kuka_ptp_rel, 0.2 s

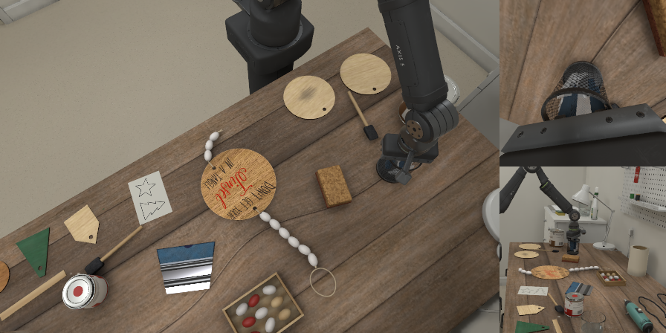R joints 1 42 90 4 45 -142, 566 1 38, 5 5 -100, -67 -74 -7, 22. Camera 637 -449 811, -33 16 -93, 54 84 -5

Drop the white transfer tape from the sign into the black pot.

PTP_REL {A1 0.09, A2 -1.66, A3 -0.20, A4 -0.13, A5 1.86, A6 0.10}
GRIP(22.5)
